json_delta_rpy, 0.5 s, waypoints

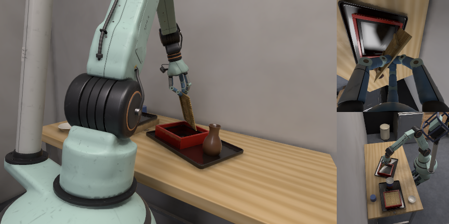R 498 139 211, 27 -20 -94, 75 -56 34, 1, tips 0 -12 144, 6 4 143, -6 3 143. Base. Camera -291 -329 355, 80 55 -25, 58 -81 8

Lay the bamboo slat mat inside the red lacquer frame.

{"arm": {"position": {"x": 1.0, "y": -3.2, "z": -7.4}, "rotation": {"roll": -1.4, "pitch": 0.0, "yaw": 2.0}, "thumb": {"thumb_x": 0.0, "thumb_y": 8.5, "thumb_z": -3.5}, "index": {"index_x": -9.0, "index_y": -5.5, "index_z": -5.0}, "middle": {"middle_x": 9.0, "middle_y": -5.0, "middle_z": -5.5}}, "base": {"forward": -0.1, "left": 0.2, "turn_left": 0.0}}
